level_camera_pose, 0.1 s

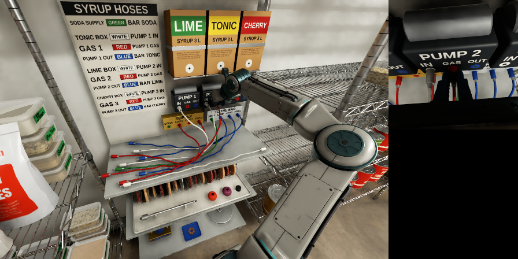R 107 336 728, -24 70 68, 94 0 33, 13. Base. Head -23 34. Camera 531, 0 56 83, 100 0 0
R527584432476570568594500533013 B500500500 E500500

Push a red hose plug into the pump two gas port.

R527584432477570568594500533028
